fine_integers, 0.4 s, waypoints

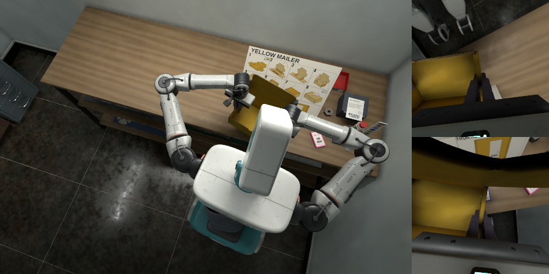R 382 -58 903, 8 -2 -100, -19 -98 0, 9. L 427 163 903, 3 -1 -100, 19 98 0, 9. Base. Camera -116 37 2035, 29 17 -94, 42 -91 -4
38210,-5771,90315,31146,-2918,1338,885,42706,16314,90255,2923,30957,-105,887,0,0,0

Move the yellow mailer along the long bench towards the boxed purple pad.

41173,-125,87518,31351,441,1371,0,40820,22412,87514,-408,31073,-15,0,-7,4,2
